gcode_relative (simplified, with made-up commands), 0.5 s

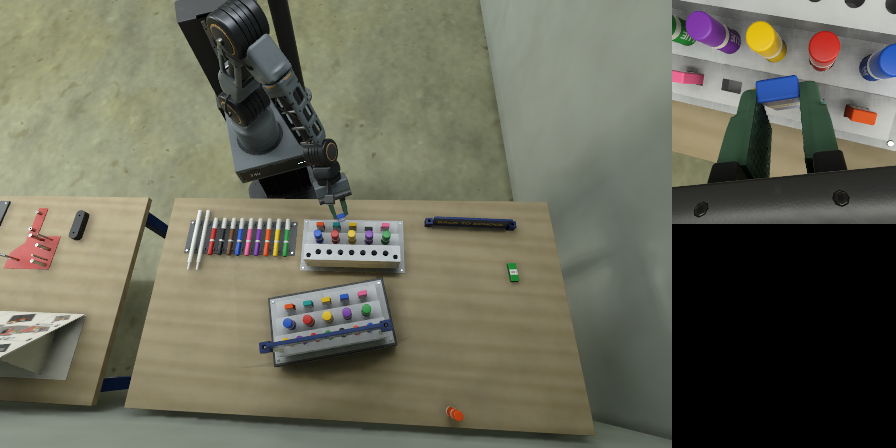R 422 183 1016, 60 6 -80, 4 -100 -5, 23. Base. Camera 834 122 1934, -38 4 -92, 26 96 -6

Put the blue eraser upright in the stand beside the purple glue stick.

G91 G1 X14.8 Y77.7 Z-45.2 A-1.8 B-8.4 C-16.5 S0.0
